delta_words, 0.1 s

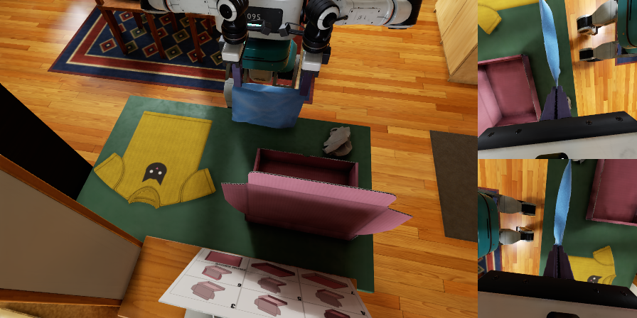R -34 661 656, 0 100 -1, -23 -1 -97, 3. L 174 663 611, 0 100 -1, 22 1 98, 3. Base. Camera 903, -4 87 49, 100 5 0

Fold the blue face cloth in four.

R right 6 down 2 away 25 tipaway 0 open 2 L right 5 down 3 away 24 tipaway 0 open 2
